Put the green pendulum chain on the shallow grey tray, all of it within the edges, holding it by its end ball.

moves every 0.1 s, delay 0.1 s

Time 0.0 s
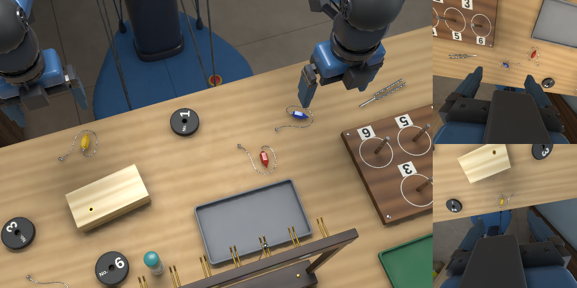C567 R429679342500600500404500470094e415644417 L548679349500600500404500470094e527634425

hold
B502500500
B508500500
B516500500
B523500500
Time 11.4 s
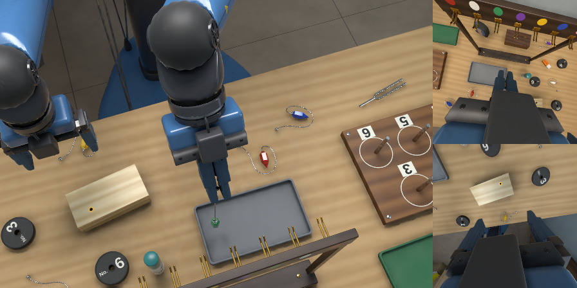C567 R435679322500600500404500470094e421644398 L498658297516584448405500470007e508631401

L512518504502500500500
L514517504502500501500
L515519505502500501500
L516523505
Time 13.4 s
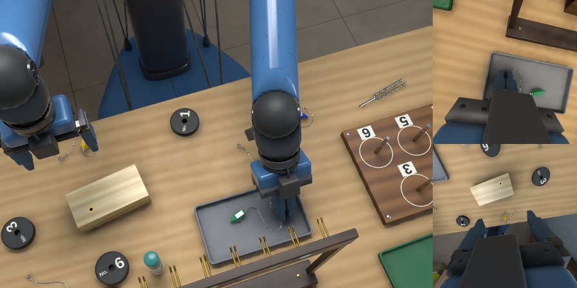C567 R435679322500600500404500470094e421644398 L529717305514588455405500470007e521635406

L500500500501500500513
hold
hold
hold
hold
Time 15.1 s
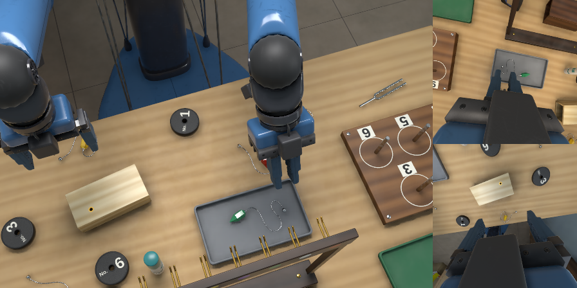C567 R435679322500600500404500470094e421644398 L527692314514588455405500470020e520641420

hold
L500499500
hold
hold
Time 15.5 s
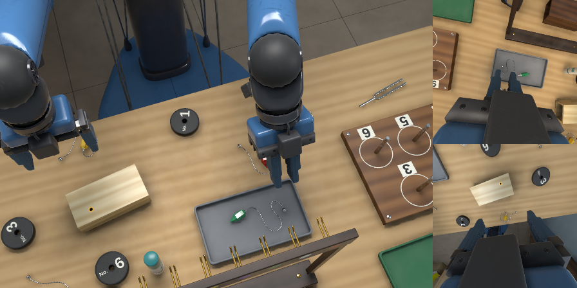C567 R435679322500600500404500470094e421644398 L527692314514588455405500470020e520641420

L500500500
hold
hold
hold
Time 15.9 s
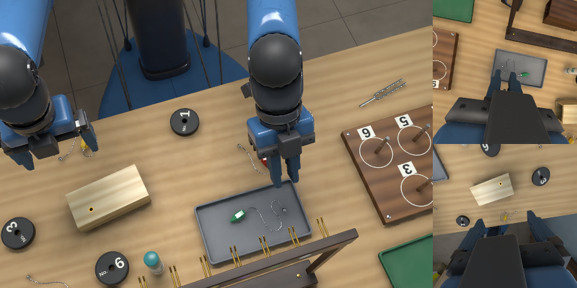C567 R435679322500600500404500470094e421644398 L527692314514588455405500470020e520641420

hold
hold
hold
hold
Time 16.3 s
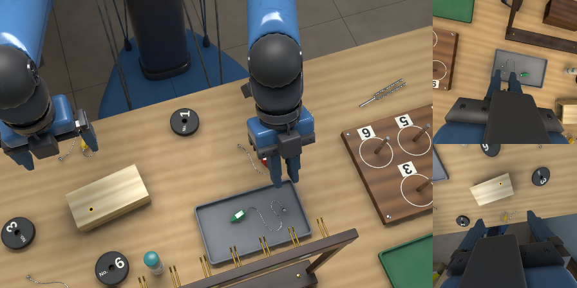C567 R435679322500600500404500470094e421644398 L527692314514588455405500470020e520641420

done
